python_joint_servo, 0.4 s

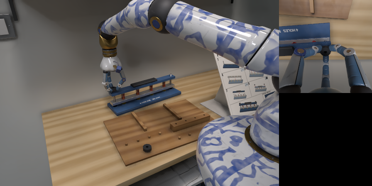R joints -28 67 -26 46 25 71 -51, 666 199 111, 1 0 -100, 50 86 1, 22, tips 0 -19 146, 17 9 146, -16 10 146. Torso joints 569. Base. Camera -122 462 488, 80 -40 -44, -46 -89 -4
arm.servo_j([-0.483, 1.162, -0.450, 0.799, 0.437, 1.243, -0.896])
arm.gripper.move(0.022)
arm.move_thumb(0.000, -0.019, 0.146)
arm.move_index(0.017, 0.009, 0.146)
arm.move_middle(-0.016, 0.010, 0.146)
torso.move(0.569)
base.move(0.000, 0.000, 0.000)

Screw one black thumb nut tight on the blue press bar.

arm.servo_j([-0.535, 1.183, -0.603, 0.809, 0.588, 1.266, -0.117])
arm.gripper.move(0.008)
arm.move_thumb(0.000, -0.004, 0.138)
arm.move_index(-0.004, -0.003, 0.134)
arm.move_middle(0.002, -0.004, 0.135)
torso.move(0.568)
